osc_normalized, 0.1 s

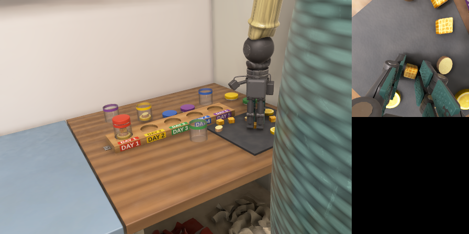R 578 -391 33, 1 0 -100, 55 -84 1, 28. Base. Camera 16 326 447, 74 -54 -40, -61 -79 -8

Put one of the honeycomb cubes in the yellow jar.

[0.000, -0.002, -0.009, 0.000, 0.000, 0.000, 0.49, 0.000, 0.000, 0.000]
